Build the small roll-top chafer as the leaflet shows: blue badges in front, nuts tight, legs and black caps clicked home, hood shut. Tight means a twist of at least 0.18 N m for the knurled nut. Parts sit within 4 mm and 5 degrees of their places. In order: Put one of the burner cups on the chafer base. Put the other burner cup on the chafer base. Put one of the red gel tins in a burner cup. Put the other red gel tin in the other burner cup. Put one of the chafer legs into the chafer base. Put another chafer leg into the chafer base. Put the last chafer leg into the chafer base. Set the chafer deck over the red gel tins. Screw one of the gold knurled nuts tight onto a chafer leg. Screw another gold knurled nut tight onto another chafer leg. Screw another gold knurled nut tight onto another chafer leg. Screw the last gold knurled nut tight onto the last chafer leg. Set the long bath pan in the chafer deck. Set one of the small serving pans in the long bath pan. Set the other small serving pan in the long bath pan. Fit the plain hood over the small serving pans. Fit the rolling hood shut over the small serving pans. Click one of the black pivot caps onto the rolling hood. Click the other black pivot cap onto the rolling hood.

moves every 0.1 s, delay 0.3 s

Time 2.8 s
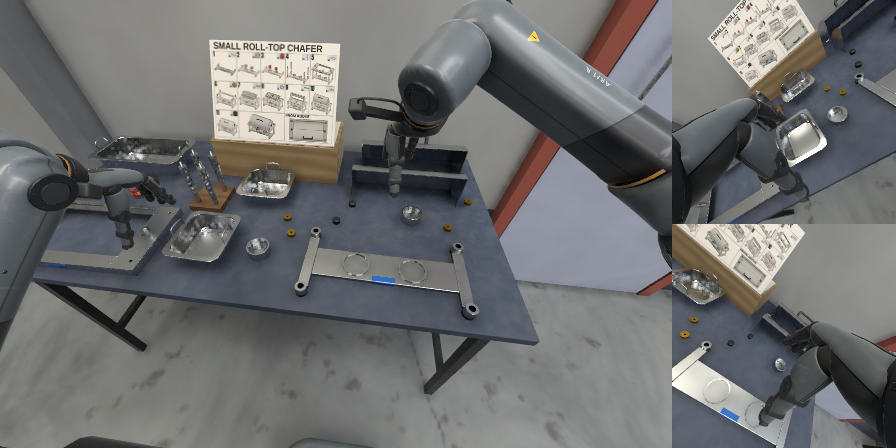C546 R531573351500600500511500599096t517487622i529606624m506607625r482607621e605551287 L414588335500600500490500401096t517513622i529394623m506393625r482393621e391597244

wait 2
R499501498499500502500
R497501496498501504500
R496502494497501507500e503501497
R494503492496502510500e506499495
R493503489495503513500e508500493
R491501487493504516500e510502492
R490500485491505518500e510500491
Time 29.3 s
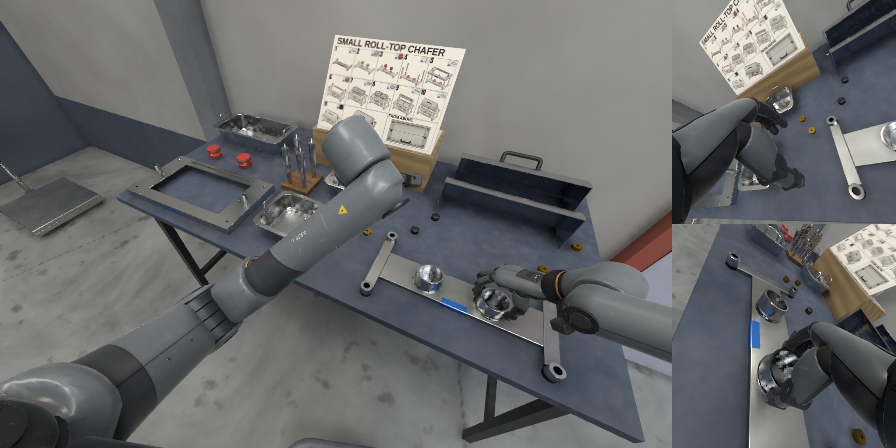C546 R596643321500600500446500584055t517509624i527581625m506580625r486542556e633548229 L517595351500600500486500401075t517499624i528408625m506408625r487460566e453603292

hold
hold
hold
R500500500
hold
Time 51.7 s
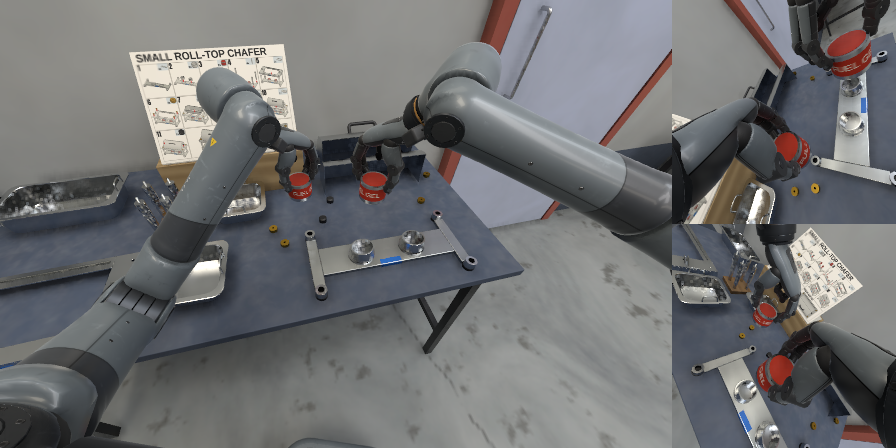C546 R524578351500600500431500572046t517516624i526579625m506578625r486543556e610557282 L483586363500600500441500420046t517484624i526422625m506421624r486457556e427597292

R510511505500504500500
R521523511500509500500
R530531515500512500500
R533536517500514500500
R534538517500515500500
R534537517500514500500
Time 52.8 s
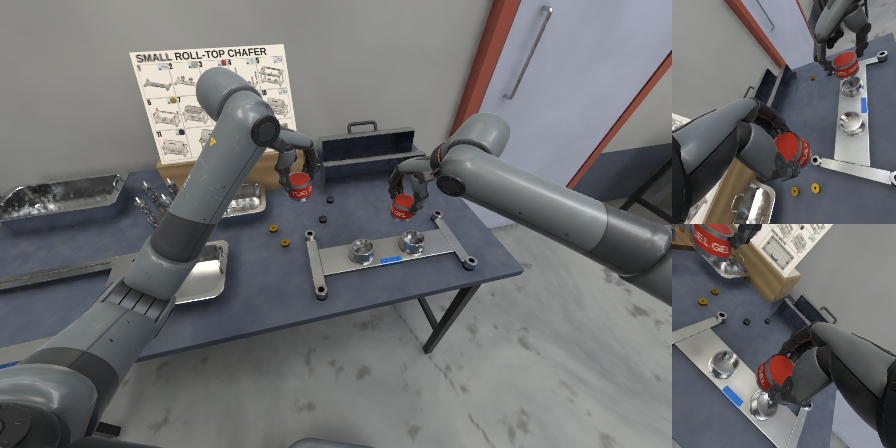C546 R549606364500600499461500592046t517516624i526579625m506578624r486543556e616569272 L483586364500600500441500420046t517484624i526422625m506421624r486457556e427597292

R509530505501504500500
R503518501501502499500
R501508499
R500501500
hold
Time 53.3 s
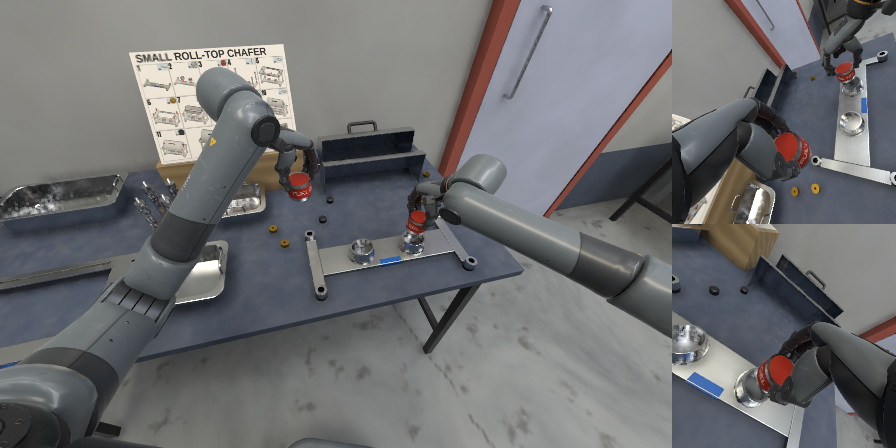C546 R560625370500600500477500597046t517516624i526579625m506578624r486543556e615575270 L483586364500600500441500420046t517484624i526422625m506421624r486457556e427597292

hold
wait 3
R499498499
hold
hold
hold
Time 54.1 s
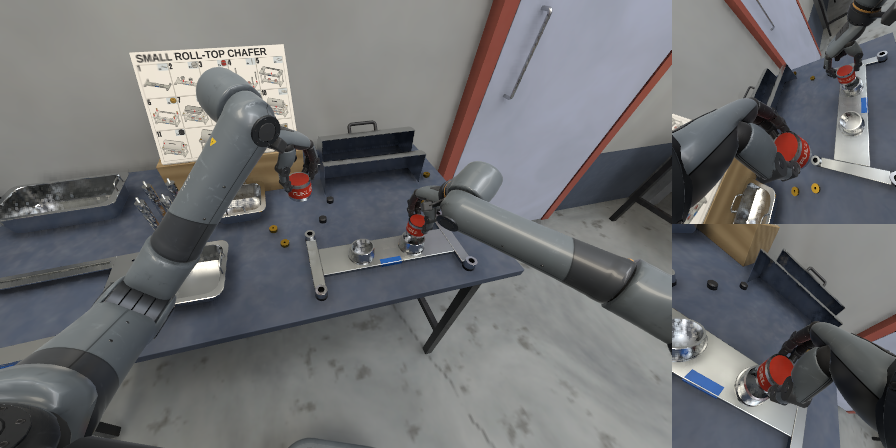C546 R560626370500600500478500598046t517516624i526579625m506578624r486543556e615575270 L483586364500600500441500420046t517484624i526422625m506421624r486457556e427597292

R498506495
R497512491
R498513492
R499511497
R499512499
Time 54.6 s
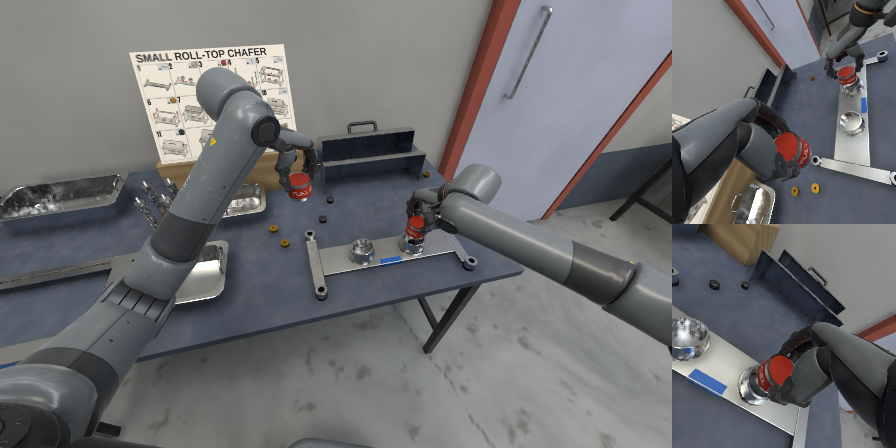C546 R559628369500600500478500597046t517516624i526579625m506578624r486543556e615576270 L483586364500600500441500420046t517484624i526422625m506421624r486457556e427597292

R500513499
R500512500
R500511500
R500506499
R500503499
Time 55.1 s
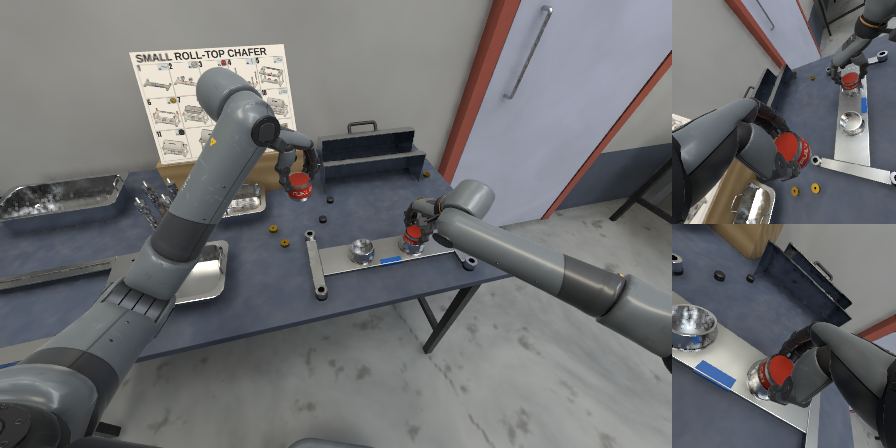C546 R559635367500600500478500597046t517516624i526579625m506578624r486543556e615580268 L483586364500600500441500420046t517484624i526422625m506421624r486457556e427597292

Rt502518497
hold
Rt501514498i500492499m500494499
Rt500505500i500497500m500498500
Rt500499500i500501500m500501500
Rt500499500i500501500m500501500
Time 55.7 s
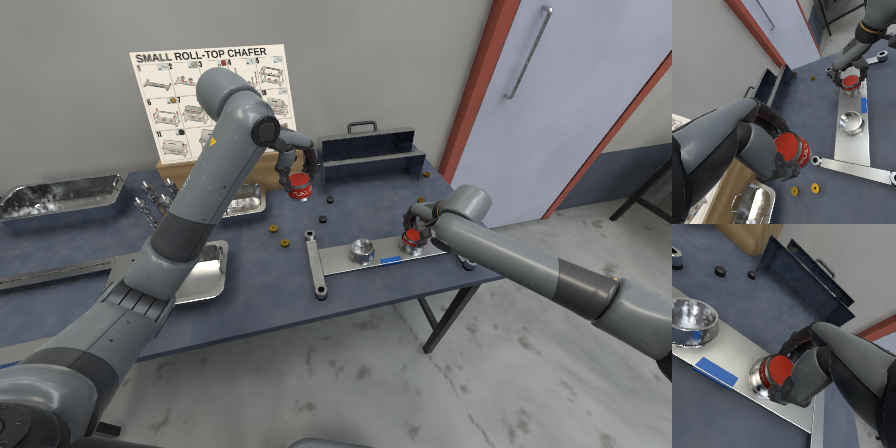C546 R559637367500600500478500597046t517516624i526579625m506578624r486543556e614580268 L483586364500600500441500420046t517484624i526422625m506421624r486457556e427597292

R500497500
R500493500i500501500m500501500
R500489499t500498500i500503500m500503500
R500487499t500491500i501508500m500507500r500499504
R500487499t500496500i500502500m500502500r500499505 L502501499
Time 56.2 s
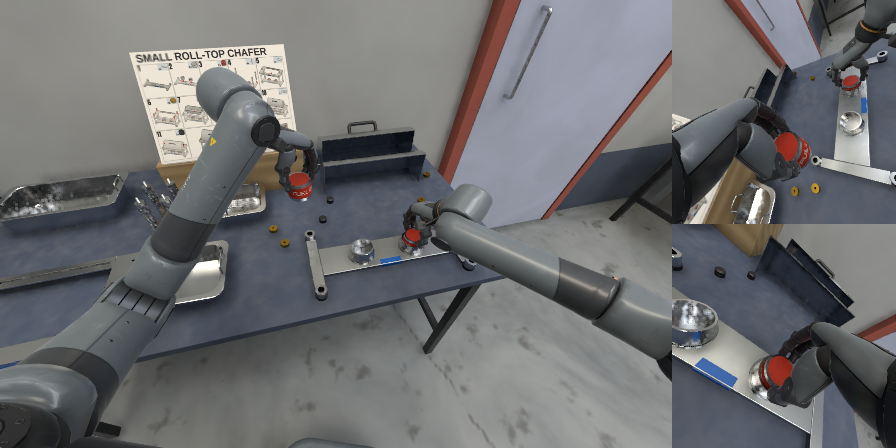C546 R559636368500600500478500597050t517513624i527581625m506580625r486543556e614580268 L483586364500600500441500420046t517484624i526422625m506421624r486457556e427597292

R500484500t500494500i500505500m500506500r500499505 L511508499500497500500
R500477500t500496500m500505500r500499505 L521516498500495500500
R500466500r500499505e505482503 L530524496500493500500
R501455500r500499504 L536528496500491500500
R500448499 L538529496501491500500
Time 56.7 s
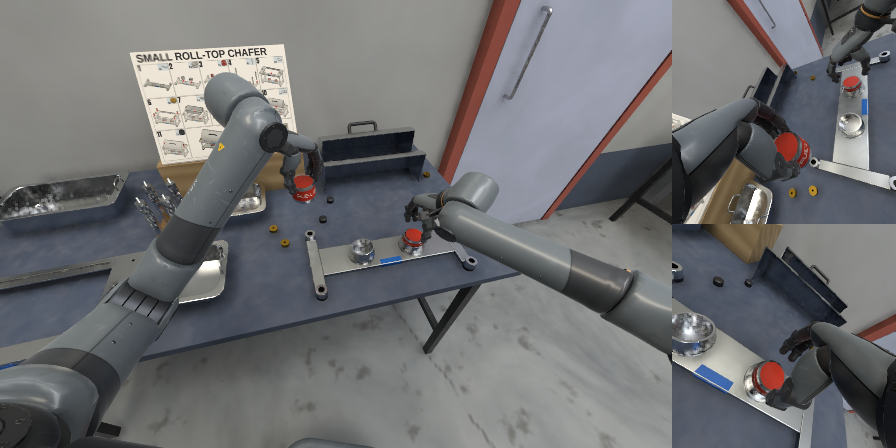C546 R559627367500600500478500598065t517506624i527588625m506587625r487541562e616576269 L487590363500600500444500417046t517484624i526422625m506421624r486457556e429599292

R500446499 L538529495501491500500
R500446499 L538529495501491500500
R499446499 L537529496501491499500
R499446500 L536530496500492499500
R500448500e498475507 L533530496500492500500
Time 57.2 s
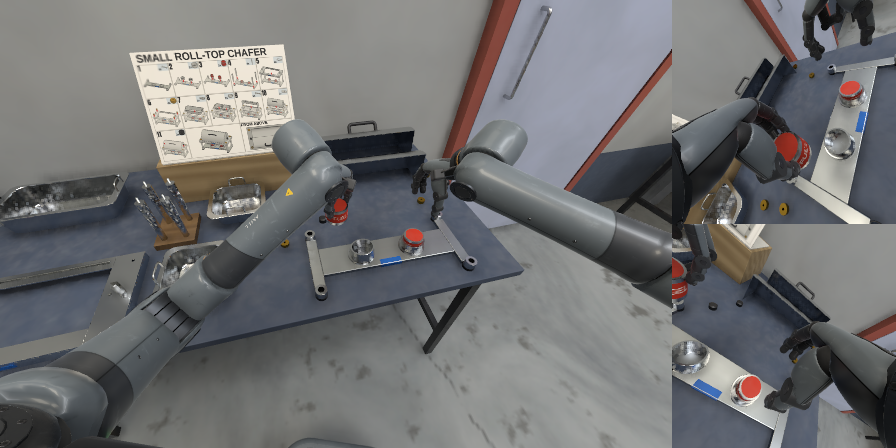C546 R559599367500600500478500598068t517504624i527589625m506589625r487540566e618565271 L508606362499600500459500409046t517484624i526422625m506421624r486457556e439604290

R500455500e498479505 L522529498501495500500
R500465500 L509526499
R499478500 L502517499
R499491500 L500507499500499499500
R500498500
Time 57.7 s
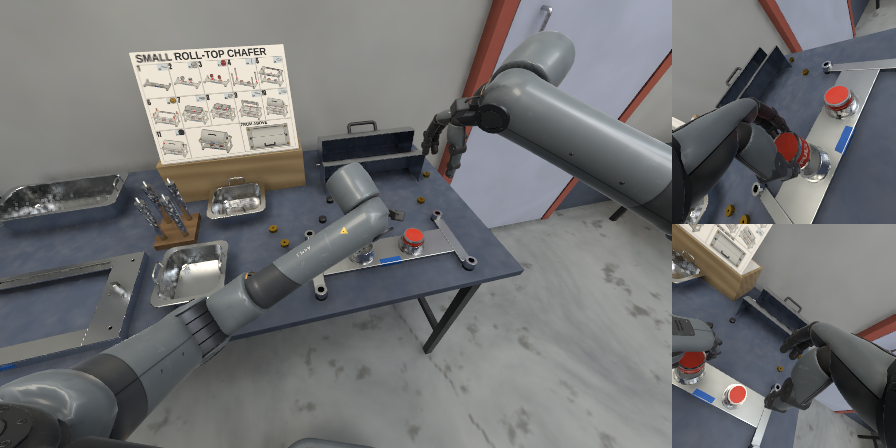C546 R559573367500600500478500598068t517504624i527589625m506589625r487540566e616554275 L522623361499600500470500405046t517484624i526422625m506421624r486457556e447608287

hold
hold
L499499500
hold
hold
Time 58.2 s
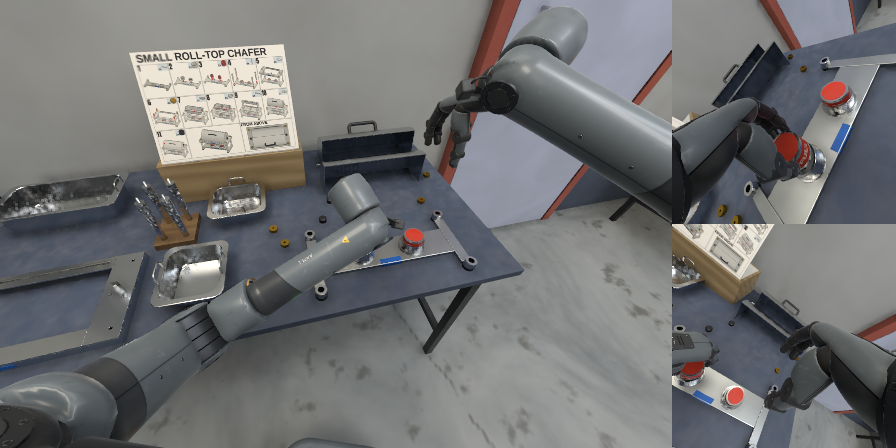C546 R559571367500600500478500598068t517504624i527589625m506589625r487540566e616553275 L522625360500600500471500404046t517484624i526422625m506421624r486457556e447609287

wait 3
L498506499
L496513497
L497514498
L499512499
L500511499
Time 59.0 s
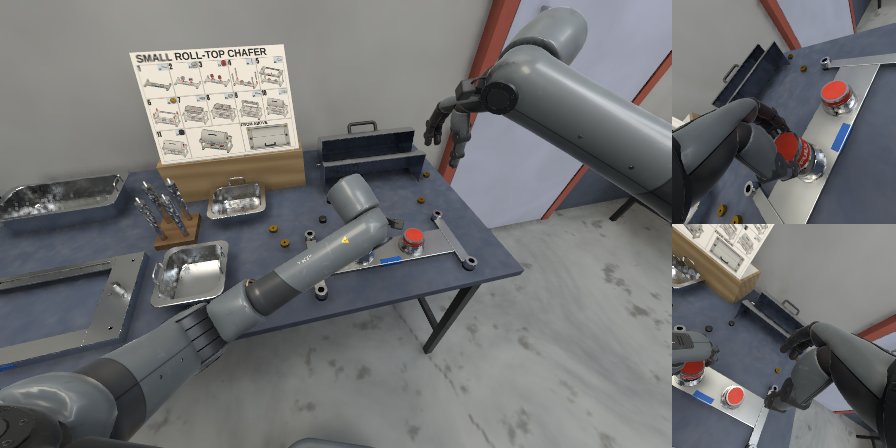C546 R559571367500600500478500598068t517504624i527589625m506589625r487540566e616553275 L522626360500600500471500404046t517484624i526422625m506421624r486457556e446610285

L500512499
L500512500
L500511500500501500500
L500507499
R500501500
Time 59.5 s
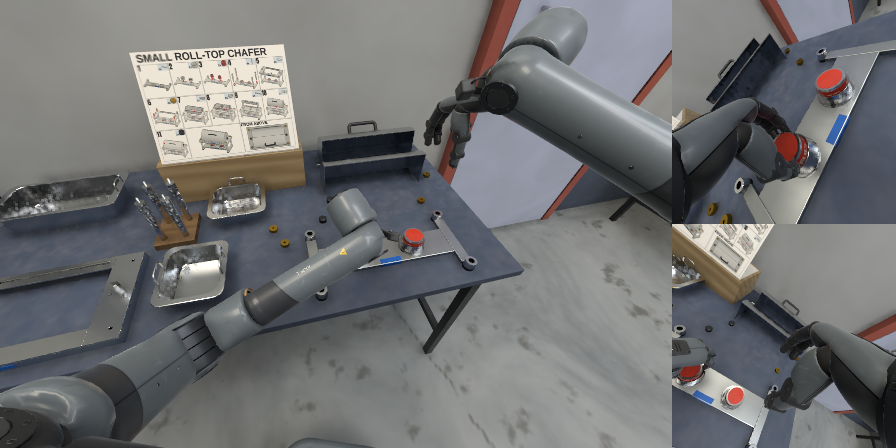C546 R559571367500600500478500598068t517504624i527589625m506589625r487540566e616553275 L521633360500600500471500404046t517484624i526422625m506421624r486457556e445611283

Lt502481497
hold
L500500500
hold
hold
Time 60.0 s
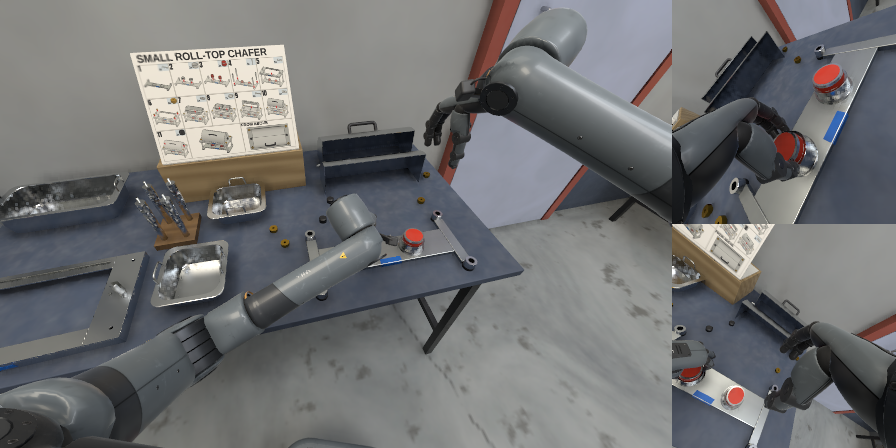C546 R559571367501600500478500598068t517504624i527589625m506589625r487540566e616553275 L521635360500600500470500405046t516484623i526422625m506421625r486457556e445612283

hold
L500500500
hold
hold
hold
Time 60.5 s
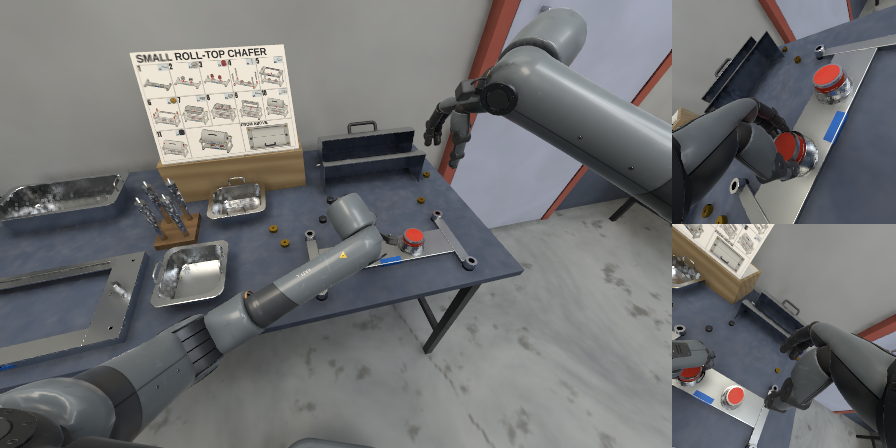C546 R559571367501600500478500598068t517504624i527589625m506589625r487540566e616553275 L521635360500600500470500405046t516484624i526422625m506421625r486457556e445611283

Lt503482497
Lt501491499i500504500m500505500
Lt499500500i500499500m500499500
L500501500t500501500
L500503500t500502500i500499500m500499500
Lt500502500i500498500m500499500
L500501499t500501500i500499500
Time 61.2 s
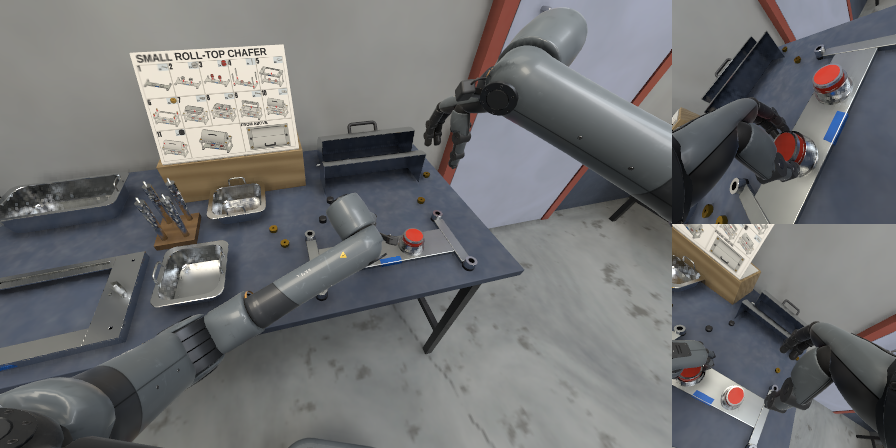C546 R559571367501600500478500598068t517504624i527589625m506589625r487540566e616553275 L521635360500600500470500405049t516485624i527420625m506419625r486457556e445612283

L500498499t501505500i500496500m500496499r500501502
L500492500t501502500i500499500m500499499r500501505
L500488500t501506500i500495500m500494499r500501505
L500488500t500501500i500499500m500501500r500501506
L498488501t500506500i501495500m500496500r500501505
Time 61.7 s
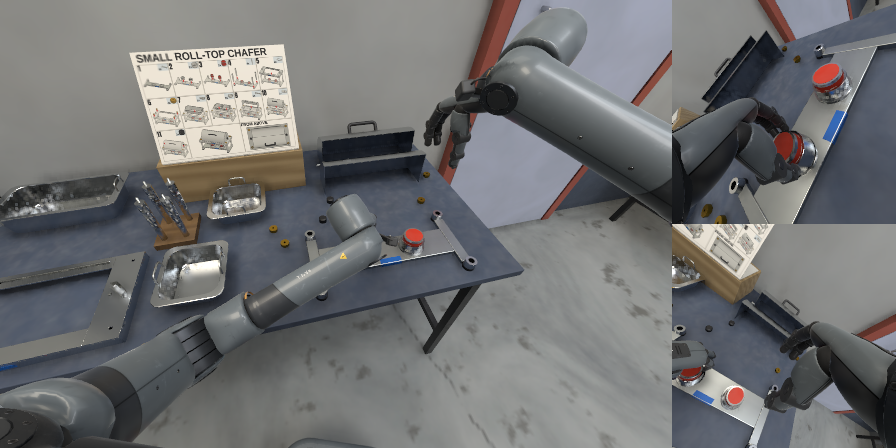C546 R559571367501600500478500598068t517504624i527589625m506589625r487540566e616553275 L521634360500600500470500405057t517489624i527417625m506416624r487458559e445611283

L495487501t500501500i500499500m500501500r500501504
L484487504t500503500i500497500m500497500
L470488508500499500500t500501500i500499500m500499500r500500501
L459489510t500501500
L453489511t500499500m500501500
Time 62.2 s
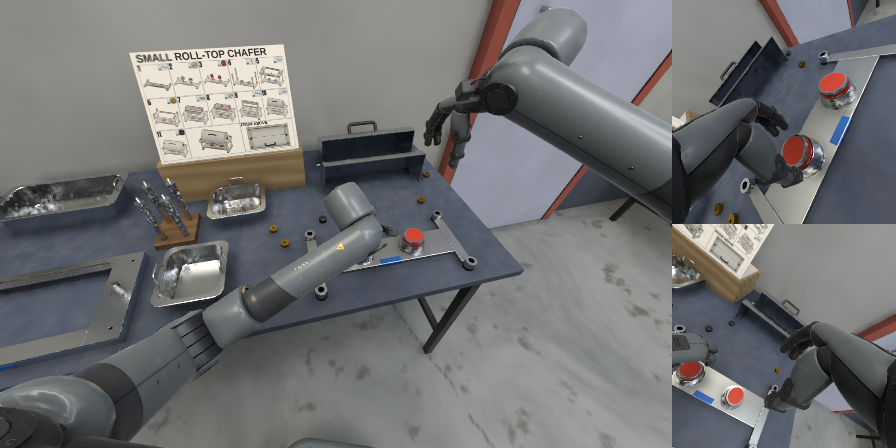C546 R559571367500600500478500598068t517504624i527589625m506589625r487540566e616553275 L518627360500600500470500405064t517494624i527413625m506413624r487460566e444610284

L451488512t500497500i500501500
L452488513t500492500i500504500m500504500r500500499
L452488513499500500500t500498500i500501500m500501500r500500501
L452489512t500493500i500504500m500505500r500500499
L451488512500499501500t500501500i500501500m500501500r500500501
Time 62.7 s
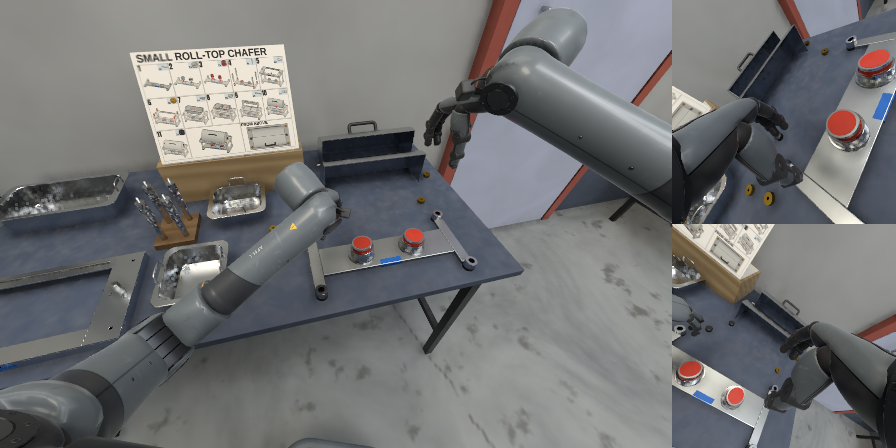C546 R559571367500600500478500598068t517504624i527589625m506589625r487540566e617553275 L495621366500600501471501404063t517493624i527413625m506413624r487460566e433610282

L451488513t500501500
L451488513i500501500m500500501
L451487512m500501500
L451487512499499500500t500498500
L451488513t500492500i500503500m500503500r500500498
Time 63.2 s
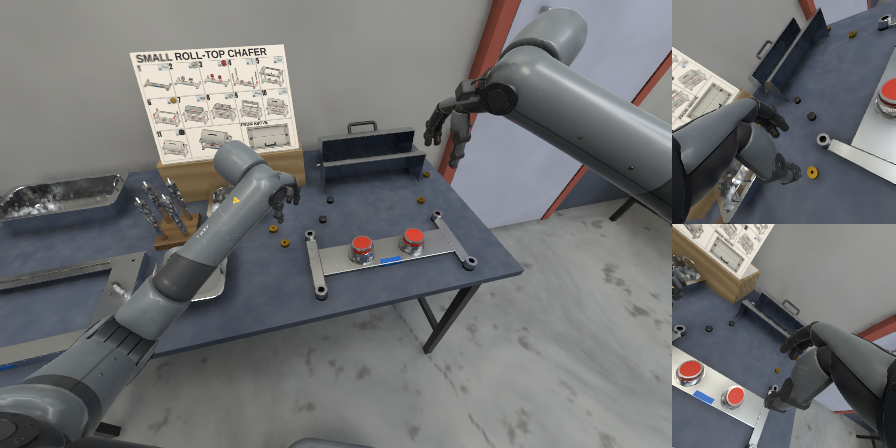C546 R559571367500600500478500598068t517504624i527589625m506589625r487540566e616553275 L466614373500600500471500404057t517489624i527416625m506416625r487460567e419605280

L452488513t500497500i500502500m500501500r500500499
L451488512t501492499i500505499m500505499r500500498
L451488512t500502500i500501500m500501500r500500501
L451487512t500502500
L451487512i500500501m500500501
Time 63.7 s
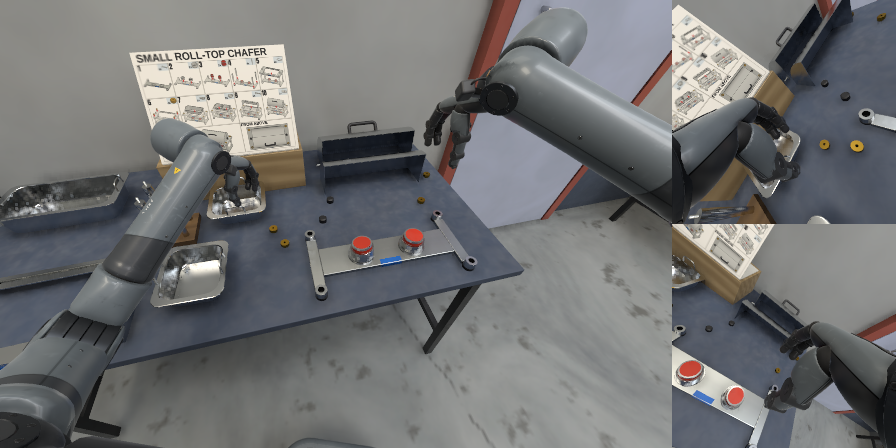C546 R559571367500600500478500598068t517504624i527589625m506589625r487540566e616553275 L439607380500600500472500404048t517484624i527420624m506419624r487460565e410598280

L451488512t500501500
L451488512500499501500t500498500i500501500m500501500
L451487512t500492499i500503499m500503499r500500499
L450487512t500497500m500502500r500501500
L451488512t500493499i500505499m500505499r500500499
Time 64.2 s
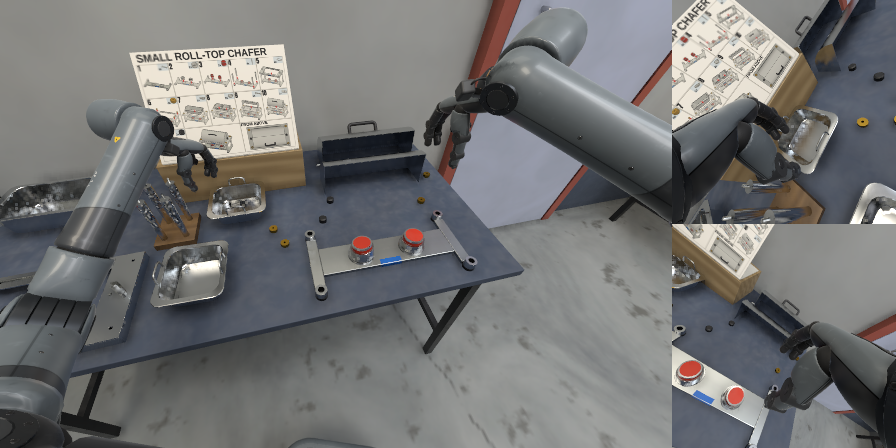C546 R559571367500600500478500598068t517504624i527589625m506589625r487540566e617553275 L414601386500600500471500404049t517486624i526421625m506420625r487460567e405591282

L462498509t500503500i500500501m500501500r500500501
L478513505
L490517502500499501500
L496510501
L499504500
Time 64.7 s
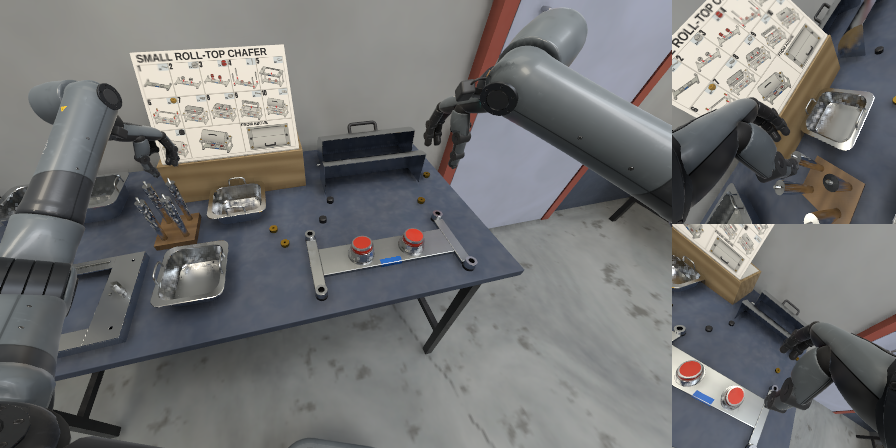C546 R559571367501600500478500598068t517504624i527589625m506589625r487540566e617553275 L390599392501600500472500404042t517482623i526423625m506424624r487460567e403578288

Li500500499
hold
L500499500
hold
hold
L501509500t500499500
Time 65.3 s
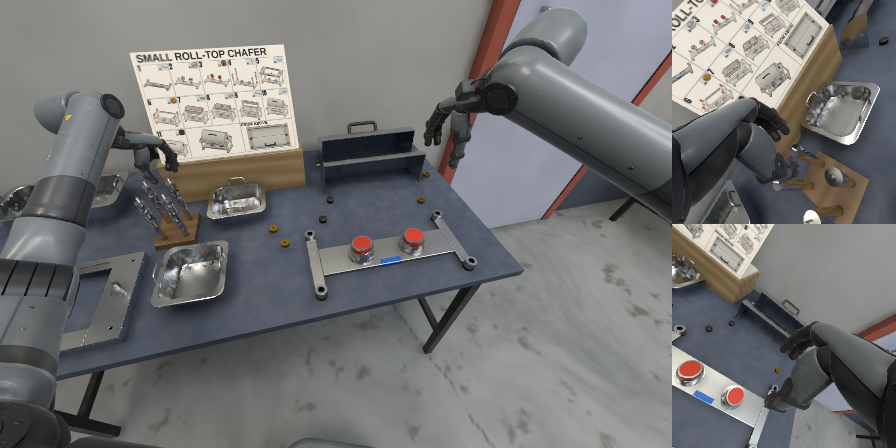C546 R559571367501600500478500598068t517504624i527589625m506589625r487540566e617553275 L389602392500600500473500404044t517484623i526423624m506424624r487460567e403579288

L502518501t500500501
L502521501t500496500i500502500m500502500r500500499
L501520500t500499500m500501500r500500499
L500520500t500496499m500502500
L500518500t500501500m500500501r500500501
L500511500t500501500r500500501
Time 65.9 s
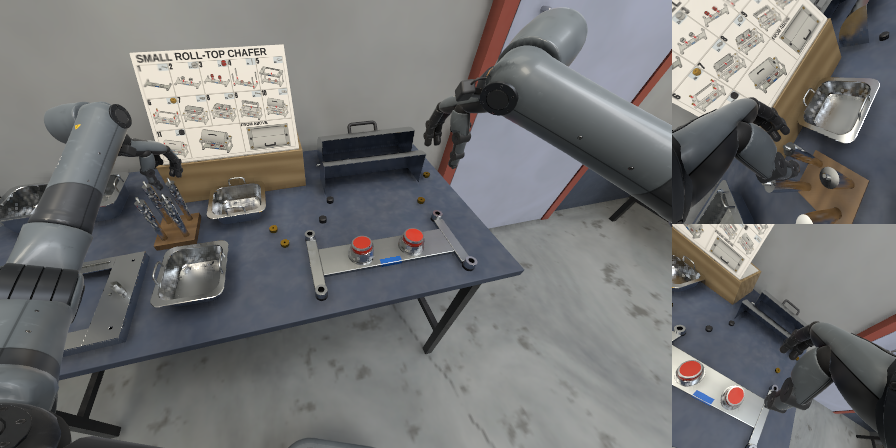C546 R559571367501600500478500598068t517504624i527589625m506589625r487540566e617553275 L389609392500600500473500404041t517482624i526424624m506425624r487460567e404583287

Lm500499500
hold
L500499499t500498500i500502500m500504499
Lt500492500i499507500m500510500
Lt500489500i499511500m500512500
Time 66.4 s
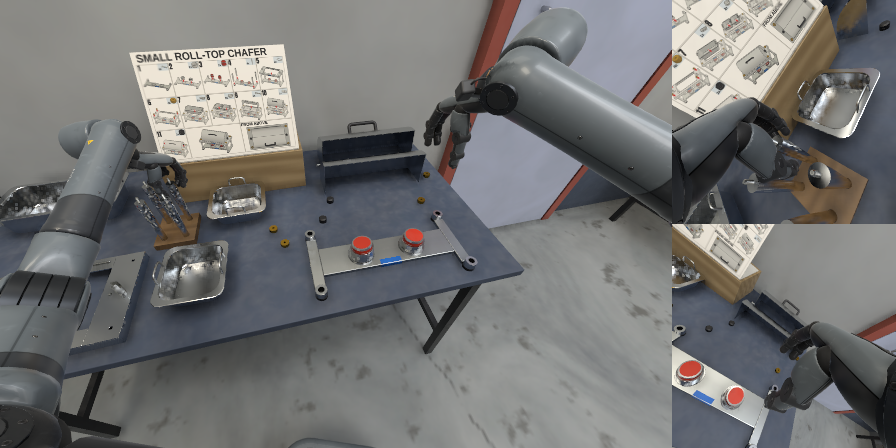C546 R559571367501600500478500598068t517504624i527589625m506589625r487540566e617553275 L389615392500600500473500404040t517482623i526425624m506425625r487460567e405584287

Lt500489500i499511500m500512500
Lt500490500i499511500m500505500
Lt500492500i500504500m500502500
Lt501497498i500501499m500504498r500500499
Lt502486495i499507497m500510496r500500497
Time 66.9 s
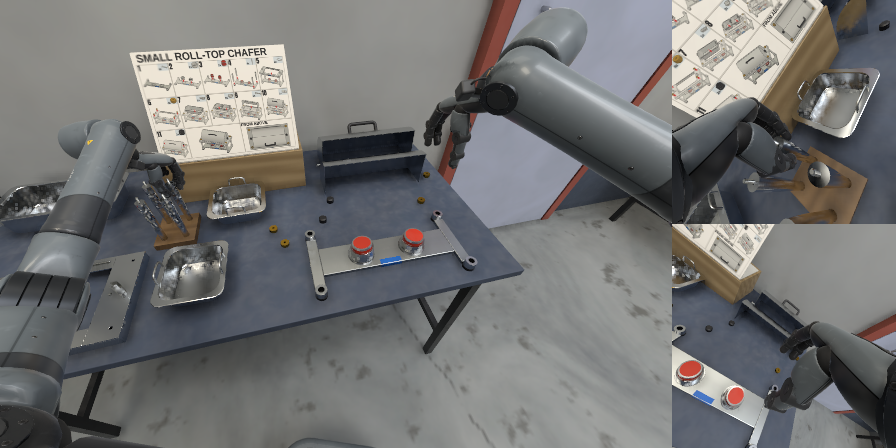C546 R559571367501600500478500598068t517504624i527589625m506589625r487540566e616553275 L389615392500600500473500404017t517471624i525437625m506438625r487460567e405584286

Lt503476490i499513495m500514493
Lt503473489i499514495m500514493r500500497
Lt503473489i499515495m500514493r500500497
Lt503474490r500500497
Lr500500497
